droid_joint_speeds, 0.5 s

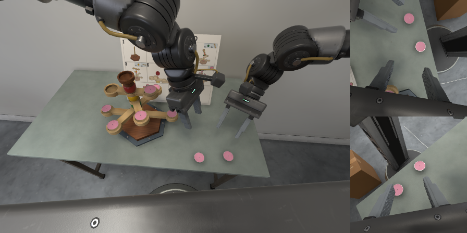R joints 110 47 -117 123 -50 46 -148, 334 -198 867, -55 44 -71, 62 78 1, 56. L joints 123 1 -107 113 -41 27 -94, 356 -75 918, -19 -27 -94, -81 59 0, 56. Torso joints 584. Base. Head -4 55. Camera 122 -5 1268, 57 -3 -82, -6 -100 0

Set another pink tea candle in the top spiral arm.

[-0.16, 0.16, -0.14, 0.09, -0.04, -0.23, -0.24, 0.49, -0.25, -0.40, -0.09, 0.16, -0.02, -0.52, 0.23, 0.49, 0.000, 0.000, 0.000, 0.000, 0.00, 0.00]
